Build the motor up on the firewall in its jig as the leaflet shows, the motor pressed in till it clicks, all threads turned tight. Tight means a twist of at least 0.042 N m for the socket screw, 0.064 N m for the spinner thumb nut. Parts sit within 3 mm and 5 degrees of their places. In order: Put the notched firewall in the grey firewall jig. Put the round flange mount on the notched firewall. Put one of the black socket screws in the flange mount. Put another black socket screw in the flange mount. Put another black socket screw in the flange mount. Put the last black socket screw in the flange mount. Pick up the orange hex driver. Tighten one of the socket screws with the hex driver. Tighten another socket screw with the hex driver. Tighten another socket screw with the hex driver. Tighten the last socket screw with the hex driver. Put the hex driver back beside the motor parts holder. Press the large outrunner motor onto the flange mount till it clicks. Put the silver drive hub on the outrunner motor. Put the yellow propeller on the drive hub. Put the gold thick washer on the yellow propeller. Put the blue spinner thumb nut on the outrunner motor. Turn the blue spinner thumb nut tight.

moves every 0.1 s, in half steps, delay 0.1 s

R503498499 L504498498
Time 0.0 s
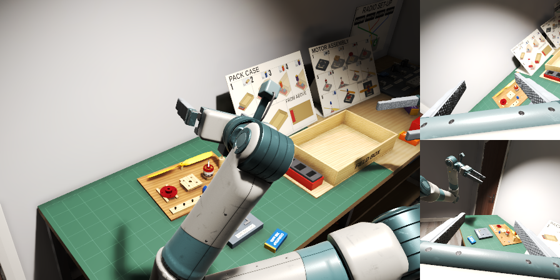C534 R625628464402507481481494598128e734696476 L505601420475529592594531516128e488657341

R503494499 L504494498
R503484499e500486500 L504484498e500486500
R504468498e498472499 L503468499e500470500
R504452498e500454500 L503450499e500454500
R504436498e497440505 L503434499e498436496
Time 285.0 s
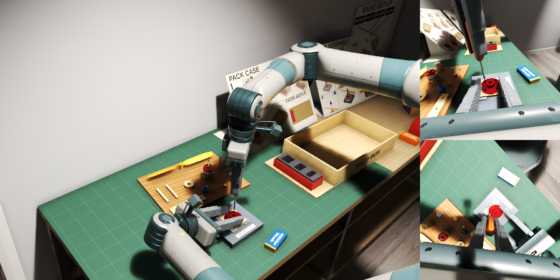C534 R526680451501600500494500400020e578610518 L527699447570537561566500425045e539673344

R501500498499394502500
R501504498
R501508498
R501510498
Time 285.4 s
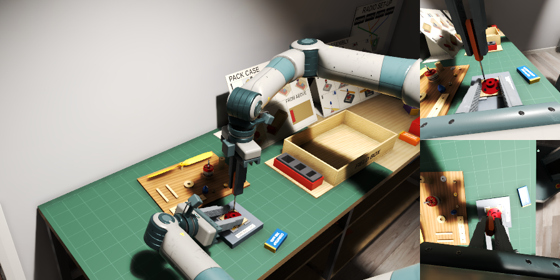C534 R526681451500600500546500411020e578608518 L527699446570537561566500425045e539673344

R501508498
R501506498
R501504498
R503502499500506500500
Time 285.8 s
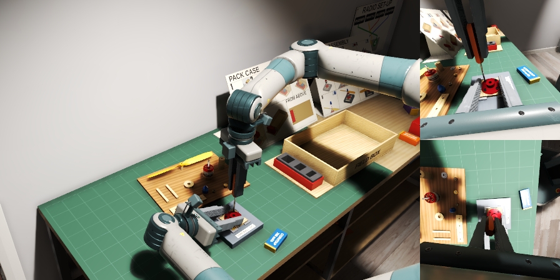C534 R526682451500600500548499412020e578609518 L527699447570537561566500425045e539672344

R503502499500542500500
R503502499500584500500
R503502499501620498500
R501502498501638498500
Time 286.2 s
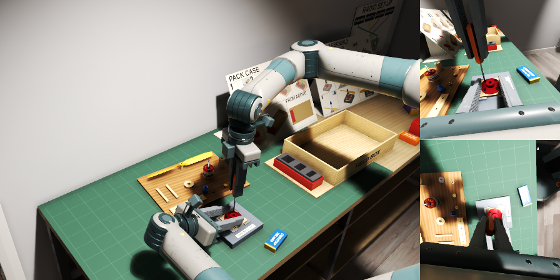C534 R526682451500600500526500404020e578610518 L527699446570537561566500425045e539672344

R501502498501646498500
R501502498501648498500
R502502497500648500500
R502502497500648500500e503514499
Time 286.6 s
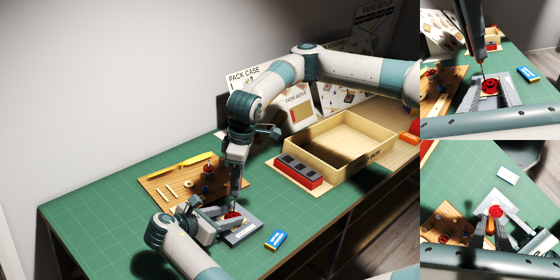C534 R526682451501600500453500412020e578613517 L527699446570537561566500425045e539672344

R502502497500648500500
R502502497500648500500
R501502498500648500500
R501502498500650500500
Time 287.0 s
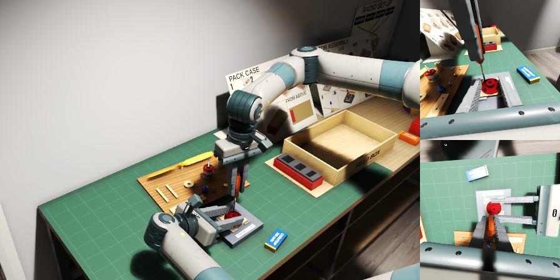C534 R526682451500600500405501470020e579615517 L527699447570537561566500425045e539672344

R501502498500650500500
R501502498500648500500
R502502497500648500500
R502502497500648500500
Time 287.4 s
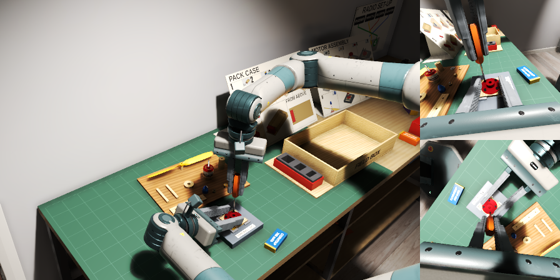C534 R526682451501600500411501546020e579618517 L527699446570537561566500425045e539672344

R501502498502648501500
R501502498502648501500
R499502497500648500500
R499502497500648500500
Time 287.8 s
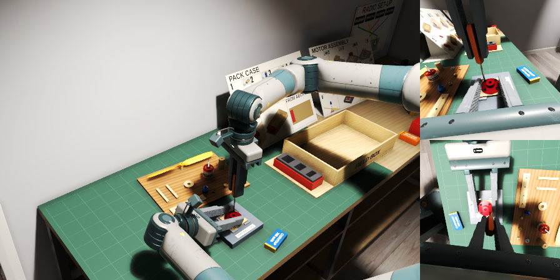C534 R526682451501600500469500595020e580622516 L527699446570537561566500425045e539672344

R499502497502648501500e502522494
R501500498502648501500
R501500498502648501500
R501500498502648501500
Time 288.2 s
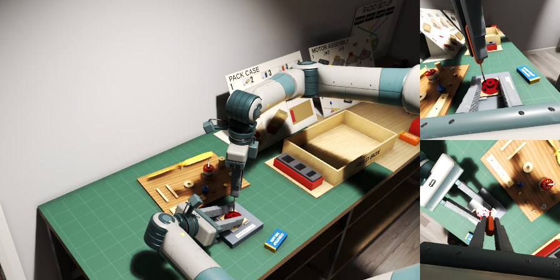C534 R526682451501600500544500590020e580626515 L527699446570537561566500425045e539673344

R500500500500648500500
R500500500500648500500
R500500500500648500500
R501500498503640499500
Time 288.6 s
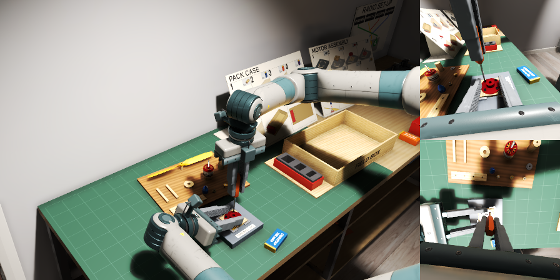C534 R526682451501600499595500533020e581630514 L527699446570537561566500425045e539673344

R501500498503604499500
R501500498502562501500
hold
R500500500500510500500
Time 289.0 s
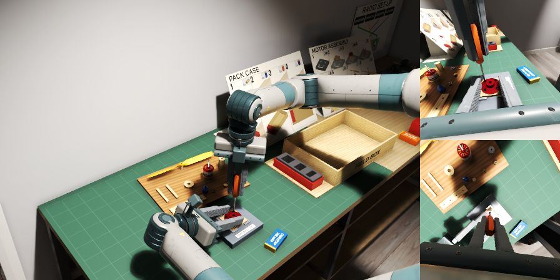C534 R526682451500600500598500480020e581633513 L527699446570537561566500425045e539673344

hold
hold
hold
R501498498
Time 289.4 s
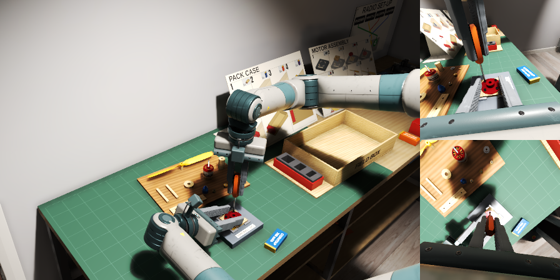C534 R526682451501600499597499477020e581633512 L527699446570537561566500425045e539673344

R501494498
R501490498e495484504
R501484498502492501500e492468509
R501484498502456501500e491454513
R503488499500414500500e491452513
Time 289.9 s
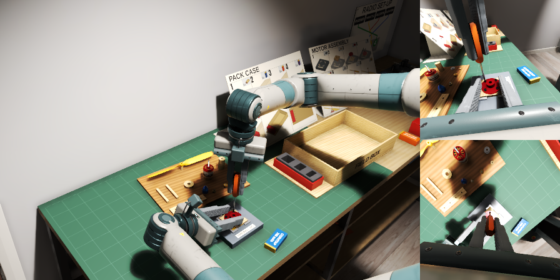C534 R526681451500600500598500482020e581630514 L527699447570537561566500425045e539673344

R501494498500380500500
R503498499498362499500
R501498498499356502500
R501498498499354502500
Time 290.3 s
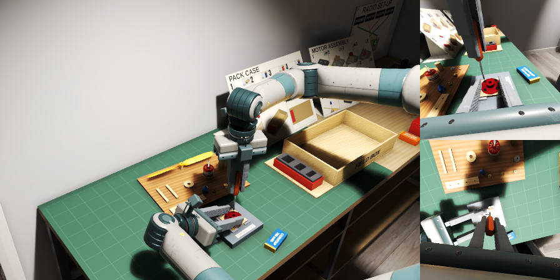C534 R526680451501600500589499546020e580624515 L527699447570537561566500425045e539673344

R501498498499354502500
R501498498500354500500
R501498498500354500500
R501498498500352500500
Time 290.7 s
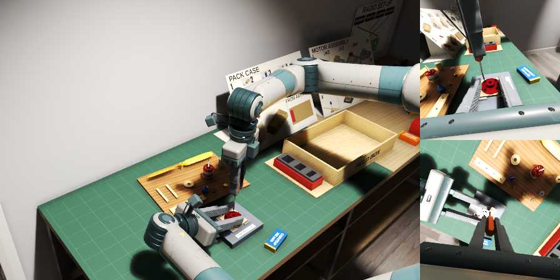C534 R526681451500600500522500598020e579621516 L527699447570537561566500425045e539673344

R501498498497352501500
R501496498497352501500
R501498498497352501500
R503498499500352500500
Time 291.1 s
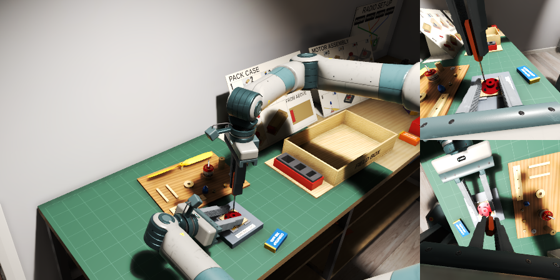C534 R526680451500600499456501590020e579618517 L527699447570537561566500425045e539673344

R501498498500354500500
R501498498500354500500e493476500
R501498498500354500500
R501498498499352502500
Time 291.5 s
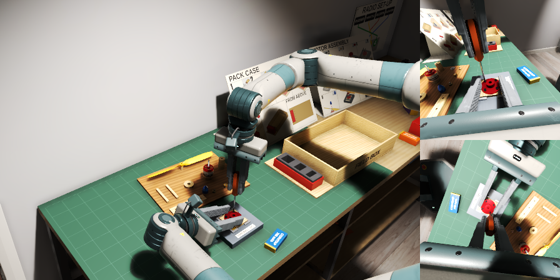C534 R526681451501600500406501533020e579615517 L527699447570537561566500425045e539673344

R501498498499352502500
R503498499499352502500
R503498499500352500500
R501498498500352500500
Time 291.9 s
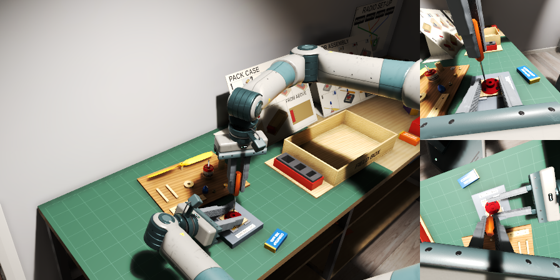C534 R526680451500600500414500448020e579612518 L527699447570537561566500425045e539673344

R501498498500352500500
R501498498500354500500
R501498498500354500500
R501498498500354500500
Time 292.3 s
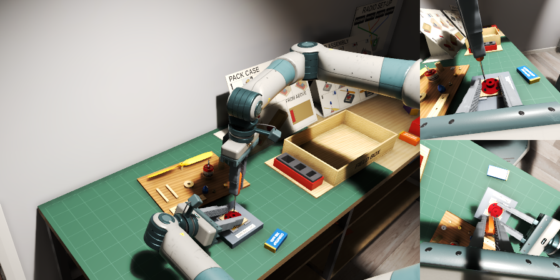C534 R526680451500600500466500406020e578610518 L527699447570537561566500425045e539673344

R501498498500352500500e494480498
R501498498500360500500
R501500498500396500500
R501504498500438500500
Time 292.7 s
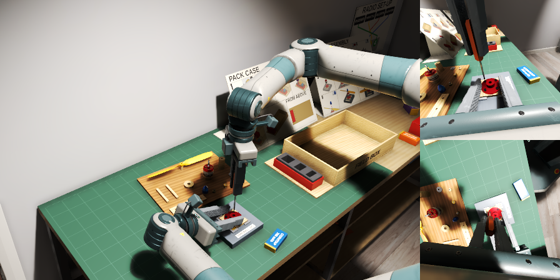C534 R526681451501600500537500407020e578607518 L527699447570537561566500425045e539673344

R501506498
R501508498
R501508498
R501508498
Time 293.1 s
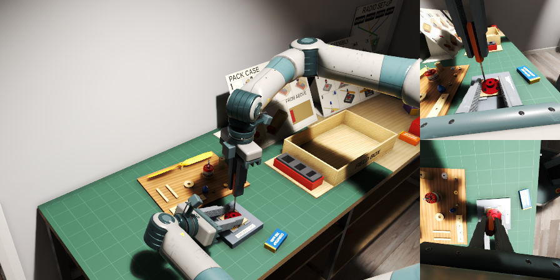C534 R526682451501600500548500412020e578608518 L527699447570537561566500425045e539673344

hold
R503502499500506500500
R503502499500542500500
R503502499500584500500
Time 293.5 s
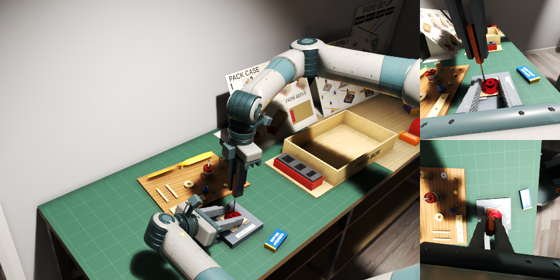C534 R526682451500600500544500410020e578608518 L527699446570537561566500425045e539673344

R503502499500620500500
R501502498501638498500
R501502498501646498500
R501502498501648498500
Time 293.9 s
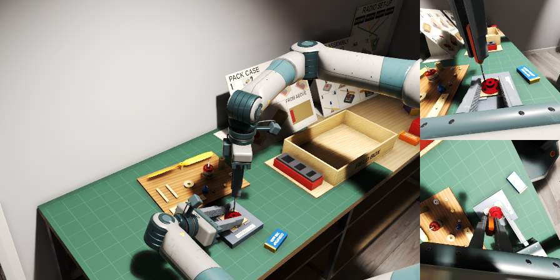C534 R526682451500600500481500402020e578611517 L527699446570537561566500425045e539673344

R501502498500648500500
R504502498500648500500e504516501
R502502497500648500500
R502502497500648500500
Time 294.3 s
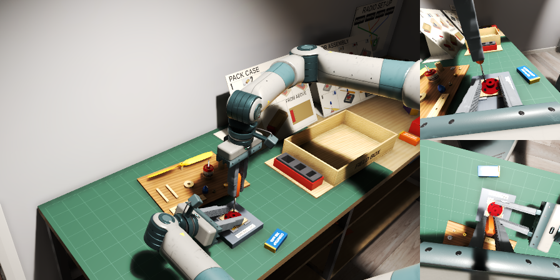C534 R526682451500600500412500452020e579613517 L527699447570537561566500425045e539673344

R502502497500648500500
R501502498500648500500
R501502498500650500500
R501502498500650500500
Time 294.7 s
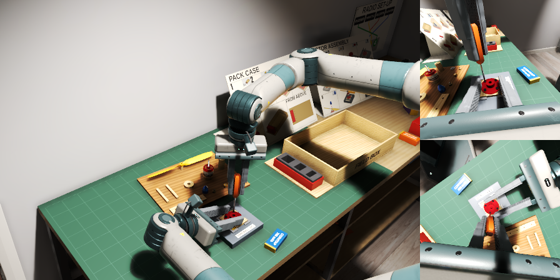C534 R526682451501600500402501518020e579616517 L527699446570537561566500425045e539672344

R501502498500650500500
R502502497500648500500
R501502498502648501500e504520498
R501502498502648501500
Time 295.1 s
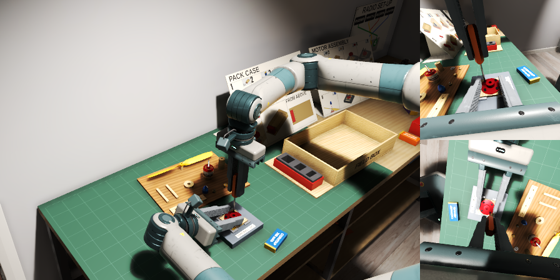C534 R526682451501600500443501582020e580619516 L527699446570537561566500425045e539672344

R499502497502648501500
R499502497500648500500
R499502497500648500500
R501502498502648501500
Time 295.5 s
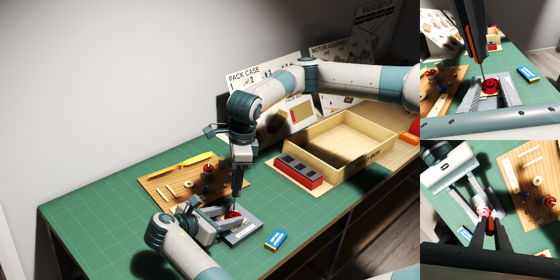C534 R526682451501600500517500599020e580623516 L527699446570537561566500425045e539672344

R501500498502648501500
R501500498502648501500
R501500498502648501500e503524492
R500500500500648500500
